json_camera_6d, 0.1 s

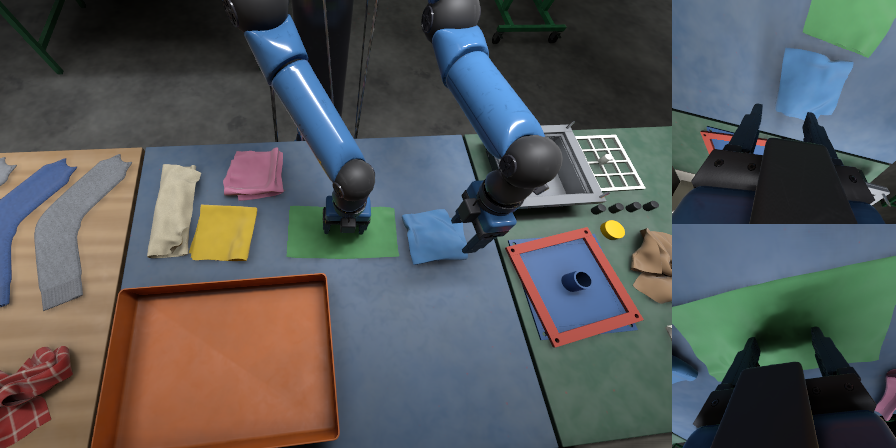R 20 9 747, -6 39 92, -100 -2 -5, 75. L 270 19 629, -4 48 87, -13 -87 48, 60. Base. Camera 704, 6 -39 -92
{"right": {"position": [0.020, 0.009, 0.747], "rotation": [0.003, 0.920, -0.391, -0.998, -0.020, -0.053], "gripper": 0.075}, "left": {"position": [0.270, 0.019, 0.629], "rotation": [-0.990, 0.097, -0.101, -0.133, -0.870, 0.475], "gripper": 0.060}, "base": [0.000, 0.000, 0.000]}

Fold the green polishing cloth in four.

{"right": {"position": [0.019, 0.009, 0.749], "rotation": [0.006, 0.921, -0.391, -0.998, -0.016, -0.053], "gripper": 0.073}, "left": {"position": [0.270, 0.020, 0.629], "rotation": [-0.990, 0.096, -0.101, -0.133, -0.870, 0.475], "gripper": 0.060}, "base": [0.000, 0.000, 0.000]}
